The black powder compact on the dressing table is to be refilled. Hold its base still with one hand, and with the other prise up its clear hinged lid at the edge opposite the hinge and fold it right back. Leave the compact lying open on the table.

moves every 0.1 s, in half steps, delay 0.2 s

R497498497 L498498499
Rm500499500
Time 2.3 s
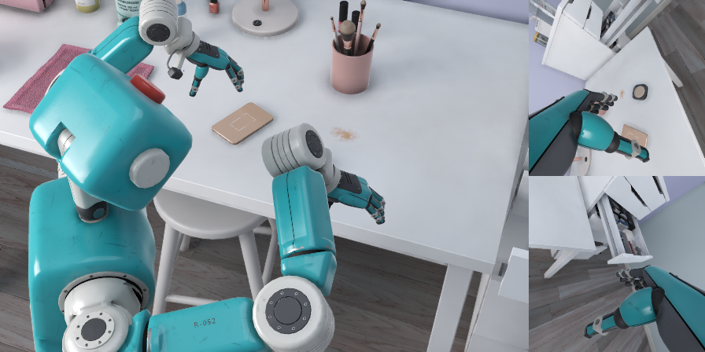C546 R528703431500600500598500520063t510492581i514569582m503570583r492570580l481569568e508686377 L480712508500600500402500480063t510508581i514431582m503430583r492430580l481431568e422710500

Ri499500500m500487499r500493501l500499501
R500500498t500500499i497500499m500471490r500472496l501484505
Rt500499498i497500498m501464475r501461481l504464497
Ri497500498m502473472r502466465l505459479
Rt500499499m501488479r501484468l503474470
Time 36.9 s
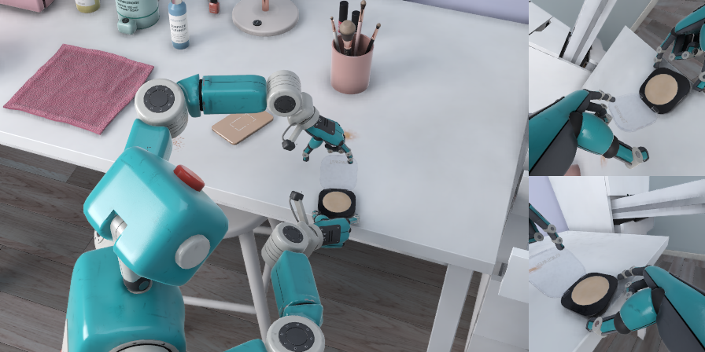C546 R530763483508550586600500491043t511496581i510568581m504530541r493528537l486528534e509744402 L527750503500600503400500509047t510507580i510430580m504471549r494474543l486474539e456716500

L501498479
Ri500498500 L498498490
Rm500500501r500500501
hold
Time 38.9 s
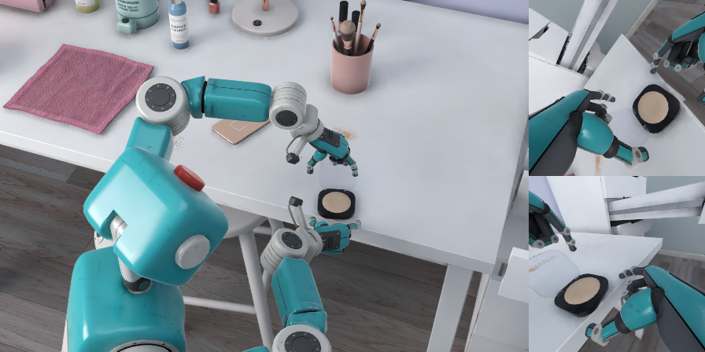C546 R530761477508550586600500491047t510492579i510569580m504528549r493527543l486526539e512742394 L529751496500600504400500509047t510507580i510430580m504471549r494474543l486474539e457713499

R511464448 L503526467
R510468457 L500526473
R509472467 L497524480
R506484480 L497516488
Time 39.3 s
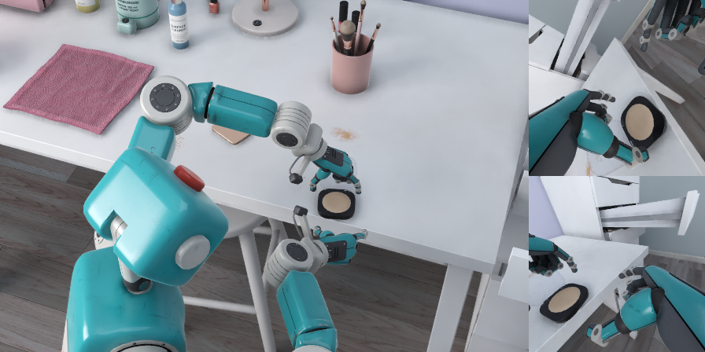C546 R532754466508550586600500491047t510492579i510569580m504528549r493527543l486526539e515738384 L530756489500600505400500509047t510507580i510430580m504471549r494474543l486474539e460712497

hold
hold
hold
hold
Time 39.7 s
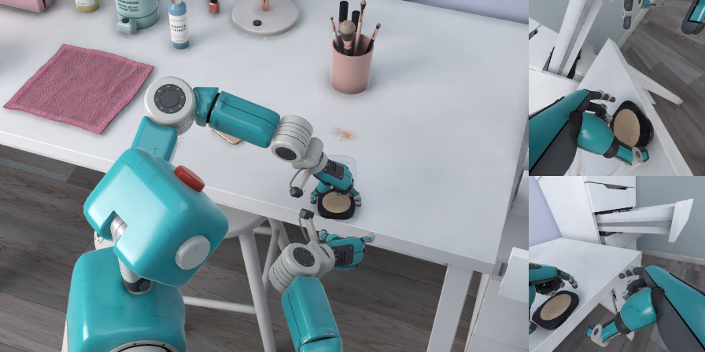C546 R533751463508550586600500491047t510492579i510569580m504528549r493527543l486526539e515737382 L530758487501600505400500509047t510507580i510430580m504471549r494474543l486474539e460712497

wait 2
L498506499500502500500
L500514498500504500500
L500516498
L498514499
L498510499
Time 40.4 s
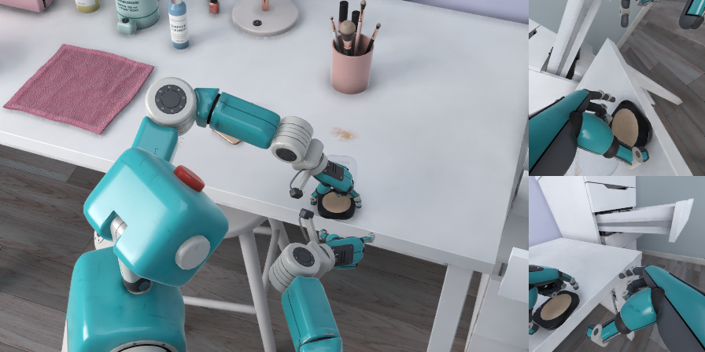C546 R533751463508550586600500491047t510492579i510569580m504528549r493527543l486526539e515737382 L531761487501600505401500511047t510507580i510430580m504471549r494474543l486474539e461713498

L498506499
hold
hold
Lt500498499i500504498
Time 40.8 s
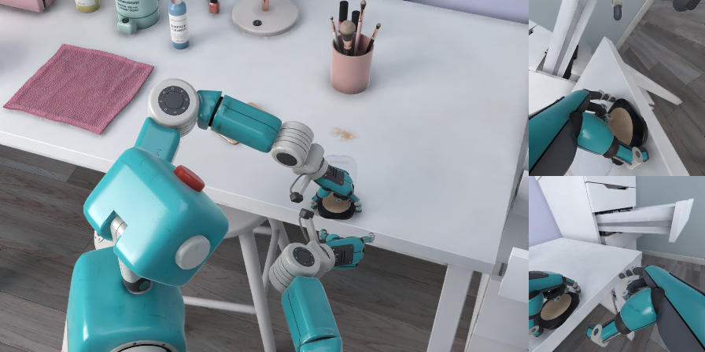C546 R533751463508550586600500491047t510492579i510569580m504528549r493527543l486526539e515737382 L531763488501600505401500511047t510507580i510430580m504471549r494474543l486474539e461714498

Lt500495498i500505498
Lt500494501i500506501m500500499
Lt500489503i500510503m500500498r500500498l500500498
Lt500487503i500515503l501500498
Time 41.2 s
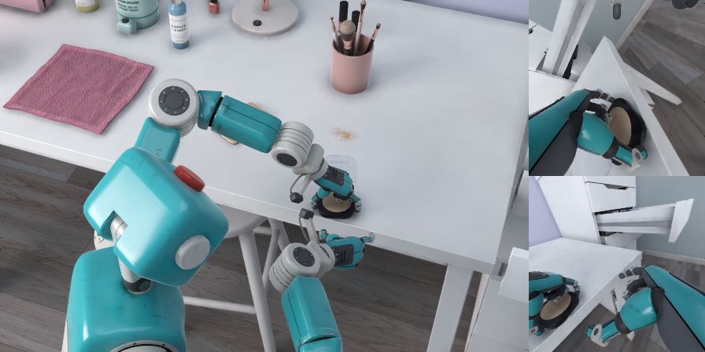C546 R533751463508550586600500491047t510492579i510569580m504528549r493527543l486526539e515737382 L531763488501600505401500511044t510505578i510432579m504471549r494474543l486474539e461714498

Lm500500498
Lt500487501m500500498r500500498l501500498
Lm500500498
Lm500500498r500500498
L496498499500502500500m500500498r500500498l500500498
L492498508500510500500
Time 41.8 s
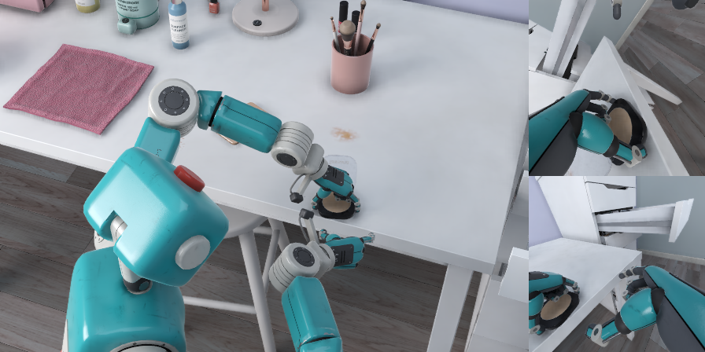C546 R533751463508550586600500491047t510492579i510569580m504528549r493527543l486526539e515737382 L531763488501600505401500511043t510505580i510434580m504471546r494474540l486474536e461714498

L486500520502516500500
L481500531502522500500m500500498r500499499l500499500
L478498538500528500500
L477498542500532500500
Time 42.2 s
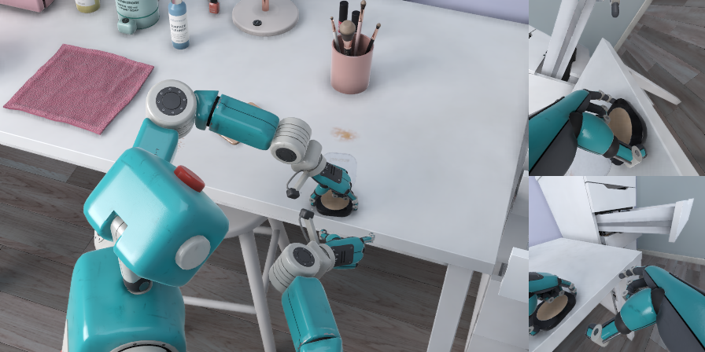C546 R533751463508550586600500491047t510492579i510569580m504528549r493527543l486526539e515737382 L529763491501600506402500519043t510505580i510434580m504471544r494474539l486474534e458718500

L473498545500534500500
L472498548502534500500
L474498547502534500500
L475498543502534500500
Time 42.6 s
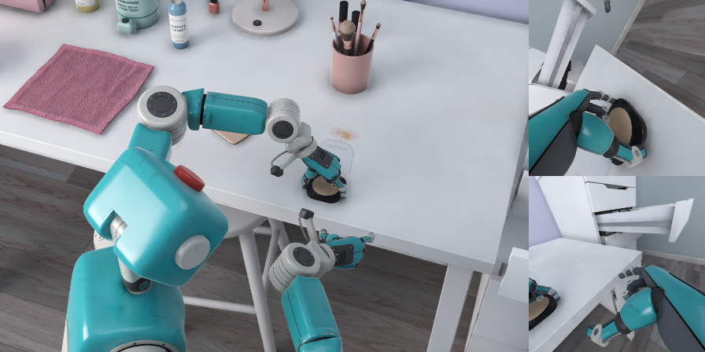C546 R533751463508550586600500491047t510492579i510569580m504528549r493527543l486526539e515737382 L524763502502600505410500544043t510505580i510434580m504471542r494473538l486473534e455724503

L478498540500532500500
L481498533500526500500
L484498526502520500500t500490501i500510501m500500499l500500499
L489498513502512500500t500497501i500503501m500500499l500500499
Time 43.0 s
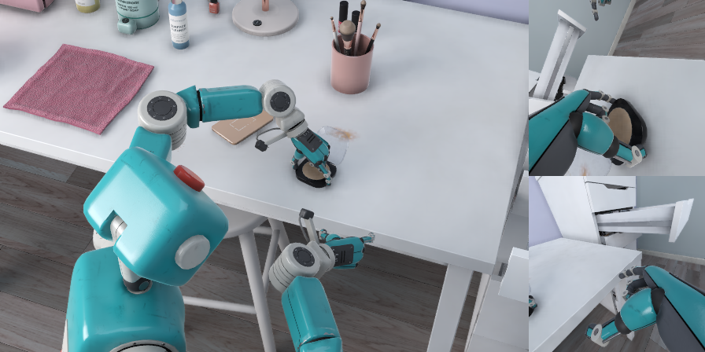C546 R533751463508550586600500491047t510492579i510569580m504528549r493527543l486526539e515737382 L520763510503600504421500561043t510505580i510434580m504471542r494473538l486473534e457726503

Lt500500501i500499500m500500501l500500501
L497498497t500499500m500500501l500500501
Lt500499500i500501500
hold
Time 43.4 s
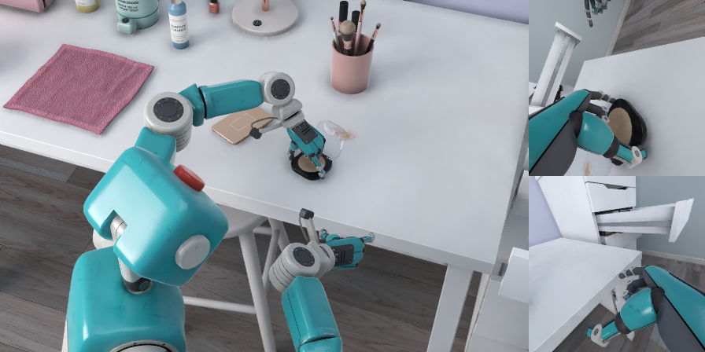C546 R533751463508550586600500491047t510492579i510569580m504528549r493527543l486526539e515737382 L518763513504600504426500567045t510506580i510432580m504471542r494473538l486473535e458726503

hold
Lt500502500i500498500m500501505r500501503l500501502
hold
Lt500503500i500498500m500501505
Lt500501500i501500500m500499503r500500503l500500503
Li500501500
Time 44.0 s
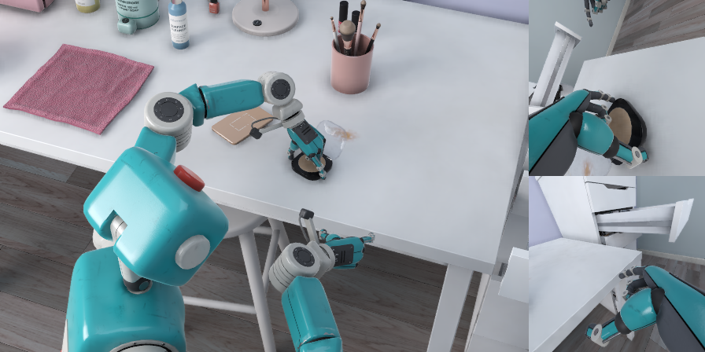C546 R533751463508550586600500491047t510492579i510569580m504528549r493527543l486526539e515737382 L518763513504600504426500567047t510508580i510430580m504472547r494474541l486474537e458726503

Lt500499500
hold
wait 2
L497490497
L495482495
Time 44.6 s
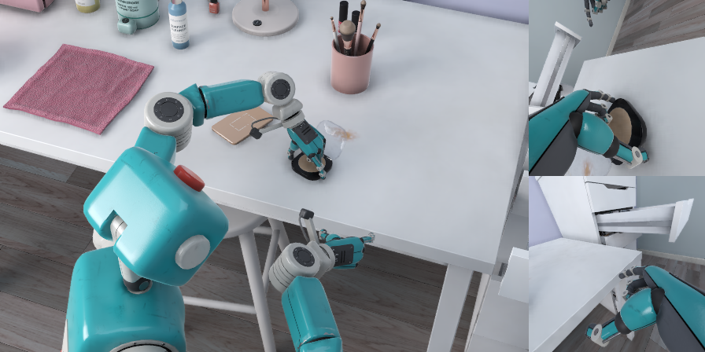C546 R533751463508550586600500491047t510492579i510569580m504528549r493527543l486526539e515737382 L518763513504600504425500567047t510508580i510431580m504471549r494474543l486474539e458726503

L492466492502500500500
L489452488503500497500
L483436481505500495500
L478424476507500494500
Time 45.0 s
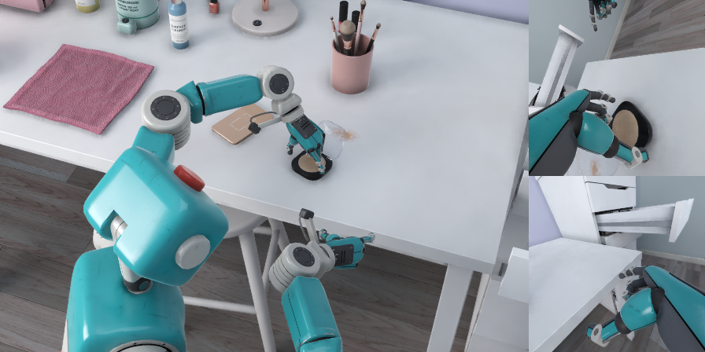C546 R533751463508550586600500491047t510492579i510569580m504528549r493527543l486526539e515737382 L517755512505600506425500567047t510508580i510431580m504471549r494474543l486474539e456724503

L475420473507500494500
L475422471507500494500
L475436473505500495500
L479456478503500495500
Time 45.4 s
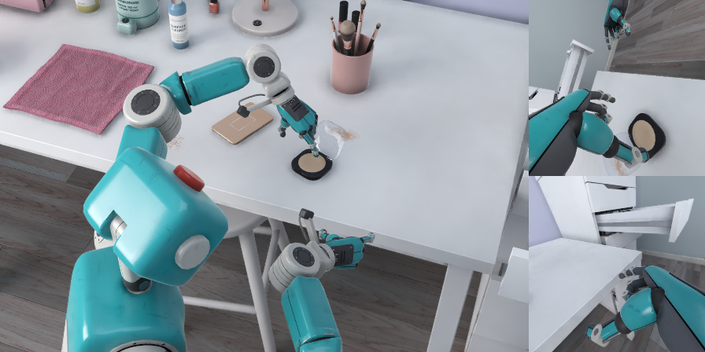C546 R533751463508550586600500491047t510492579i510569580m504528549r493527543l486526539e515737382 L513740508509599510425500567047t510508580i510431580m504471549r494474543l486474539e450721503

L487476487501500498500
hold
hold
L499500496
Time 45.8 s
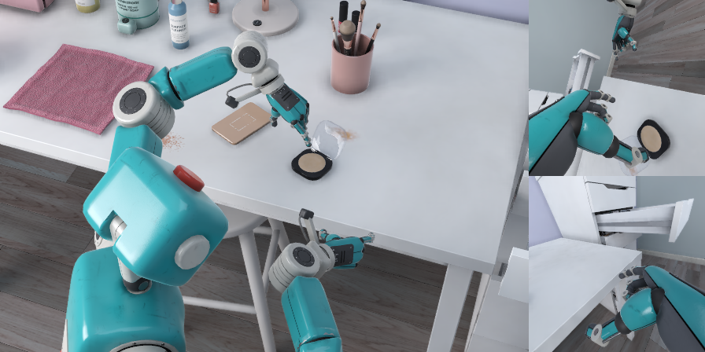C546 R533751463508550586600500491047t510492579i510569580m504528549r493527543l486526539e515737382 L511734505511599512425500567047t510508580i510431580m504471549r494474543l486474539e448720502

hold
hold
hold
hold
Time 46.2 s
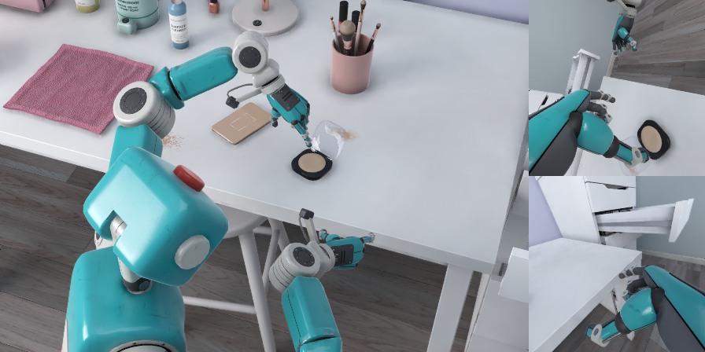C546 R533751463508550586600500491047t510492579i510569580m504528549r493527543l486526539e515737382 L511734505511599512425500567047t510508580i510431580m504471549r494474543l486474539e449720502

hold
hold
hold
hold
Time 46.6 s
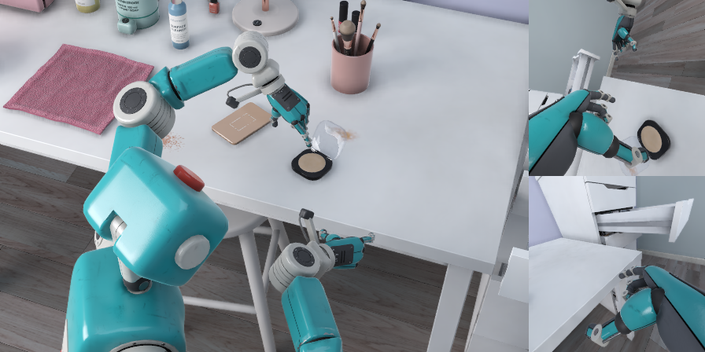C546 R533751463508550586600500491047t510492579i510569580m504528549r493527543l486526539e515737382 L511734505511599512425500567047t510508580i510431580m504471549r494474543l486474539e449720502

done
